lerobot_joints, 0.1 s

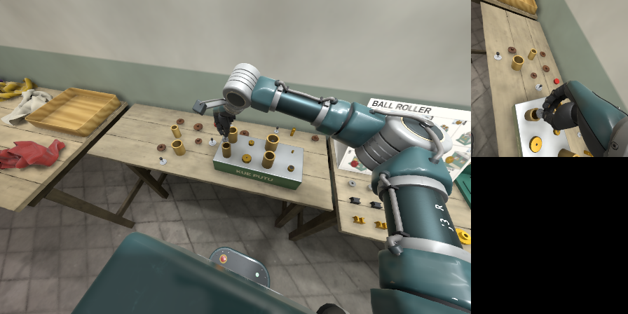R joints 87 7 -84 96 69 -72 40, 468 201 209, -9 -10 -99, 63 77 -14, 2, tips 16 38 124, 24 57 125, 6 54 125, -10 43 56, -22 42 51. Torso joints 706. Base. Camera 121 25 616, 53 21 -82, 36 -93 0
{"j1.pos": 86.6, "j2.pos": 7.0, "j3.pos": -84.4, "j4.pos": 95.6, "j5.pos": 69.2, "j6.pos": -72.1, "j7.pos": 39.8, "grip.pos": 2, "thumb_x.pos": 15.5, "thumb_y.pos": 38.4, "thumb_z.pos": 123.9, "index_x.pos": 24.0, "index_y.pos": 56.8, "index_z.pos": 125.1, "middle_x.pos": 6.5, "middle_y.pos": 53.7, "middle_z.pos": 124.7, "ring_x.pos": -10.3, "ring_y.pos": 43.1, "ring_z.pos": 55.8, "little_x.pos": -22.0, "little_y.pos": 41.8, "little_z.pos": 50.8, "t1.pos": 706.0, "forward.pos": 0.0, "left.pos": 0.0, "turn_left.pos": 0.0}

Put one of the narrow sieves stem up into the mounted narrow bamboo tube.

{"j1.pos": 85.6, "j2.pos": 7.0, "j3.pos": -85.1, "j4.pos": 95.7, "j5.pos": 68.1, "j6.pos": -71.6, "j7.pos": 39.9, "grip.pos": 0, "thumb_x.pos": 16.4, "thumb_y.pos": 46.0, "thumb_z.pos": 121.8, "index_x.pos": 22.1, "index_y.pos": 50.5, "index_z.pos": 123.1, "middle_x.pos": 6.5, "middle_y.pos": 52.2, "middle_z.pos": 124.8, "ring_x.pos": -10.4, "ring_y.pos": 43.2, "ring_z.pos": 55.5, "little_x.pos": -21.5, "little_y.pos": 41.5, "little_z.pos": 51.2, "t1.pos": 706.0, "forward.pos": 0.0, "left.pos": 0.0, "turn_left.pos": 0.0}
